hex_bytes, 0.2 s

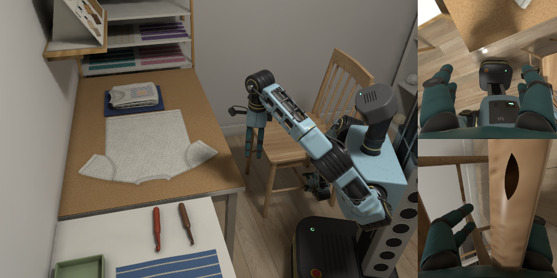R 589 1459 1528, -11 38 92, 5 92 -38, 45, tips 19 -31 131, 19 30 131, -19 31 132, -19 -31 131. L 152 712 928, 0 100 0, 17 0 99, 112, tips 19 66 131, 19 -66 131, -19 -66 131, -19 66 131. Base. Camera 1640, 0 60 80, 100 0 0

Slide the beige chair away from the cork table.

8008008008008008009878008008008008007F28007FB7F28008008008028068008008008000008008008008008008008008008008008008008367A07FF
